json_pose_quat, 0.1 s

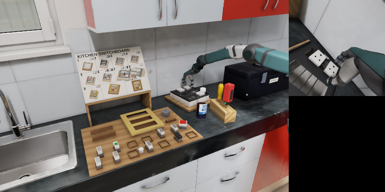R 817 -216 98, -1 -1 -100, 96 -28 -1, 56, tips 15 10 124, 21 81 125, 4 81 125. Base. Camera 130 999 652, 63 -66 -42, -74 -67 -6
{"arm": {"position": [0.817, -0.216, 0.098], "rotation": [0.002, 0.799, 0.601, -0.006], "gripper": 0.056, "thumb": [0.015, 0.010, 0.124], "index": [0.021, 0.081, 0.125], "middle": [0.004, 0.081, 0.125]}, "base": [0.000, 0.000, 0.000]}

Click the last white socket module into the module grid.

{"arm": {"position": [0.798, -0.211, 0.103], "rotation": [-0.032, 0.798, 0.601, -0.034], "gripper": 0.055, "thumb": [0.015, 0.012, 0.124], "index": [0.021, 0.082, 0.125]}}
